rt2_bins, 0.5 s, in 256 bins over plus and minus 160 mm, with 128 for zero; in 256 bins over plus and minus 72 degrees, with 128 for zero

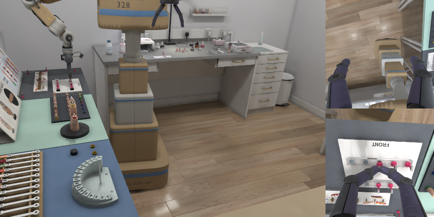R 120 -390 827, 0 0 -100, 98 18 0, 1, tips 0 -10 146, 0 8 146. L 386 136 1187, 0 0 -100, 0 -100 0, 126, tips 0 75 146, 0 -74 147. Base. Camera 1802 -174 1412, -88 19 -43, 19 98 5

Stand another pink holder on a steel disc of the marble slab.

0 128 128 122 128 128 128 255 128 122 130 128 138 132 128 128 128 128 128 128 0 128 128 128 128 128 128 128 128 128
